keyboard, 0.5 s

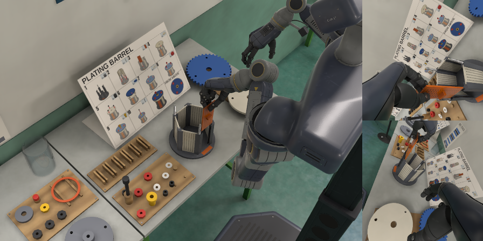R 305 1096 1152, 0 100 0, -91 0 -40, 84, tips 15 -3 124, 24 96 125, 6 96 125, -10 40 66, -21 39 60. L 115 1091 923, -34 89 -30, 74 5 -67, 0, tips 15 -40 125, 24 -54 126, 6 -55 125, -10 -43 57, -22 -41 52. Base. Camera 1331, 2 78 62, 100 -2 0

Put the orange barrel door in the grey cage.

L> f9 s1 l1
